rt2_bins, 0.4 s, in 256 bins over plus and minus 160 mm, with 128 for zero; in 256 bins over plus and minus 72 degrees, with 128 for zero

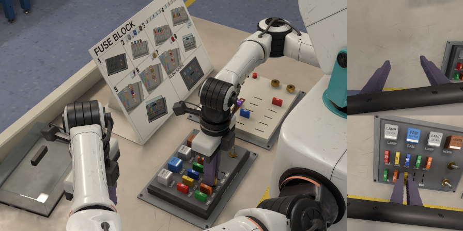R 327 36 40, 0 0 -100, 12 -99 0, 8. L 391 334 146, 0 -1 -100, 32 -95 0, 80. Base. Camera -100 726 953, 46 -59 -66, -79 -62 0

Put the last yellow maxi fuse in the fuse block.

0 128 128 117 128 128 128 255 128 128 128 128 128 128 95 128 128 128
